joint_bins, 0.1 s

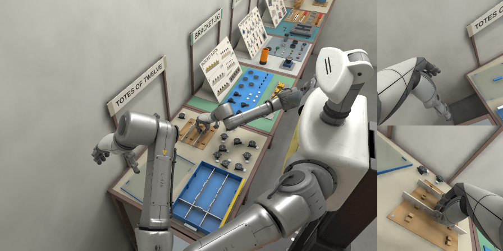R joints 13 49 -43 107 7 -58 63, 587 -323 37, 7 -1 -100, 99 -8 8, 7, tips 17 38 134, 26 62 136, 7 62 135, -10 43 71. L joints 56 66 -21 126 67 -102 57, 601 306 490, 0 0 -100, -100 0 0, 104, tips 9 10 133, 25 -112 135, 6 -113 135, -11 -113 131. Torso joints 830. Base. Camera 185 668 1133, 32 -64 -70, -91 -41 -3

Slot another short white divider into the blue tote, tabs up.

128 128 128 128 128 128 128 0 128 129 128 128 126 128 128 126 128 128 128 128 128 128 128 128 128 128 128 255 128 128 128 128 128 128 128 128 128 128 128 128 128 128 128 128
